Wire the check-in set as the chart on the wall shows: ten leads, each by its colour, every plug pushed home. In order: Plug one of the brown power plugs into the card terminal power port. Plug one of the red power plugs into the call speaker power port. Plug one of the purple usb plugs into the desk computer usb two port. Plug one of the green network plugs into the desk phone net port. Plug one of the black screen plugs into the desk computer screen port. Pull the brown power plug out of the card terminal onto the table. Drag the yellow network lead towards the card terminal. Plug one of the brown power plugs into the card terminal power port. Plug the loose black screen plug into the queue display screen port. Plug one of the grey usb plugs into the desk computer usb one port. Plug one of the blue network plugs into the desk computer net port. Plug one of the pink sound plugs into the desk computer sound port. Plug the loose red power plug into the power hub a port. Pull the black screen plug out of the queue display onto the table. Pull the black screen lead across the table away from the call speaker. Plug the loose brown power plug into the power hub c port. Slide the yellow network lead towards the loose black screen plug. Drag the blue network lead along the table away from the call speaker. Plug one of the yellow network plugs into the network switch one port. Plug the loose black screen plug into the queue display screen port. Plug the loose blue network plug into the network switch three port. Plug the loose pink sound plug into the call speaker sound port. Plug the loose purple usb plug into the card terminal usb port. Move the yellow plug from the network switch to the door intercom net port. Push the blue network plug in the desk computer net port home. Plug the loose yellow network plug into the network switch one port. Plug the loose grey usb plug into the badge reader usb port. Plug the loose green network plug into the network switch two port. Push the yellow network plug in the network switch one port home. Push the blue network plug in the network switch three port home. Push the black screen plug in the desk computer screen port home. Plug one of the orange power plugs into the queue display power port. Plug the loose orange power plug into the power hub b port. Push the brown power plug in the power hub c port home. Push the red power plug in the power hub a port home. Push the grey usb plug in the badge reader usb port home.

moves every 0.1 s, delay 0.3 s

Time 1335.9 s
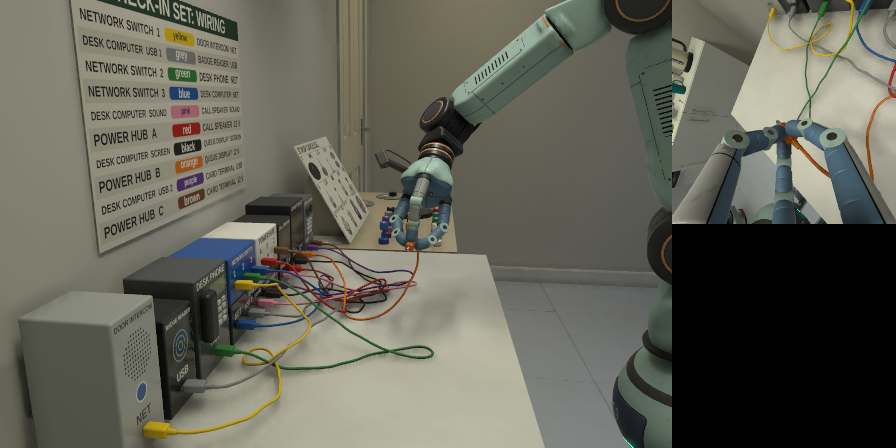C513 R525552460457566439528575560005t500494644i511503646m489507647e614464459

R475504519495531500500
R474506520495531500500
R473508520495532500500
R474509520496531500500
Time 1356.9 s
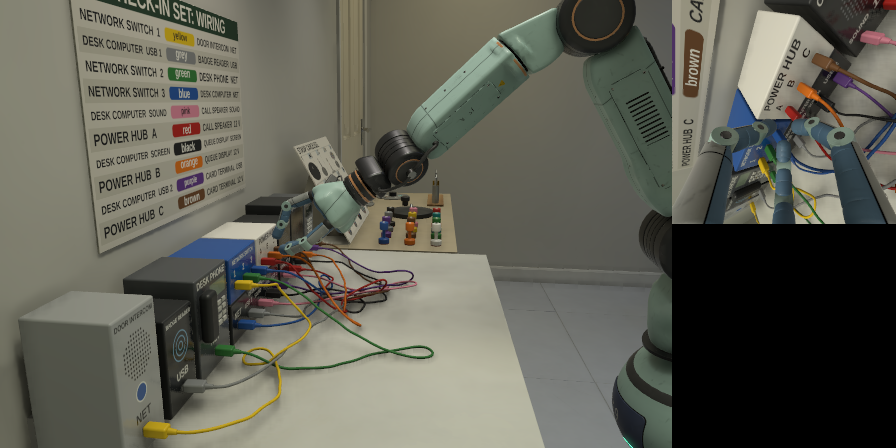C513 R479557479420560508558580481025t500480647i518510647m483510647e599470460

R502496436500496496500
R497501433501496497500
R492507434502497498500
R489511436502498498500
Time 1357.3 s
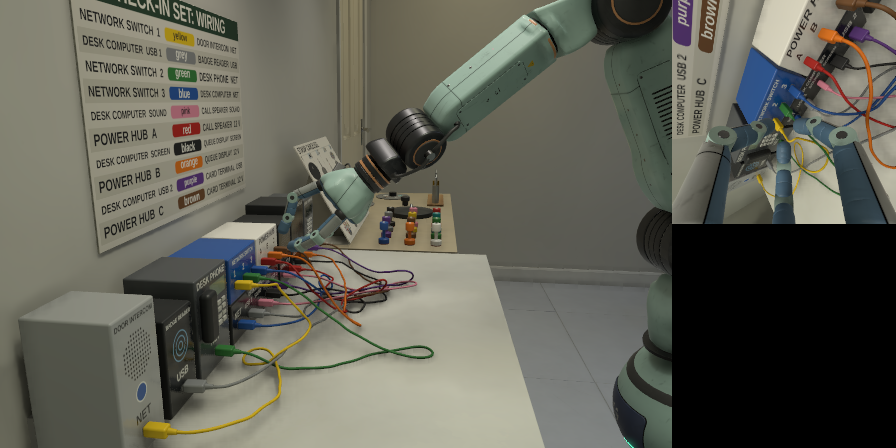C513 R482552458423564503563576483026t500479647i518510647m482510647e604467456

R484515438502500499500
R480520443503501501500
R478525450503502503500
R478528460503503503500
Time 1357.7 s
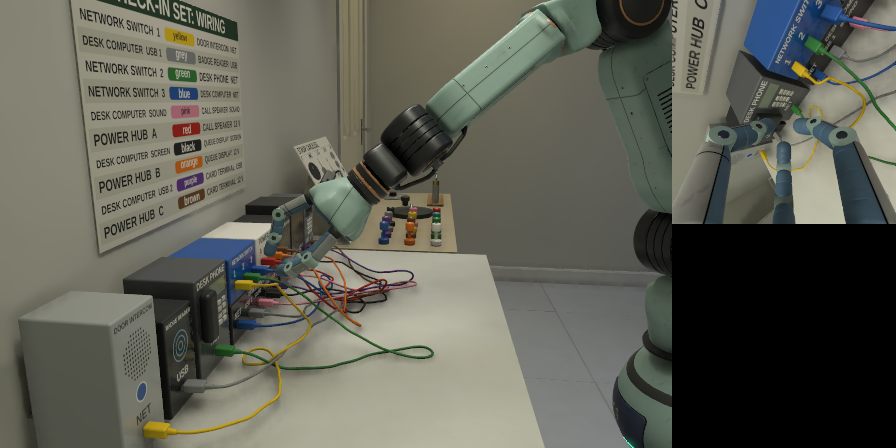C513 R478556429425566503566574488026t500479647i518510647m482510647e595471449

R479529470503504503500
R482529480503504503500
R486526489502503503500
R490521496
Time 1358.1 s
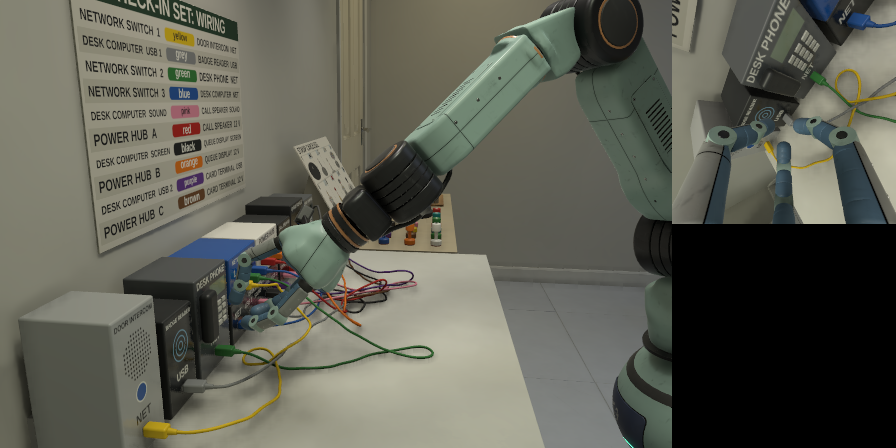C513 R468567409424564510563577489026t500479647i518510647m482510647e580482437

R494513499
hold
hold
hold
